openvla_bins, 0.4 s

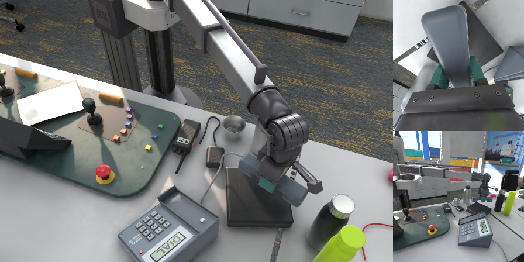R 190 118 834, 0 63 78, -64 60 -48, 44. Base. Camera 843, 0 -63 -78

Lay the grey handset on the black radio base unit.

114 126 130 127 113 111 92 128 128 128
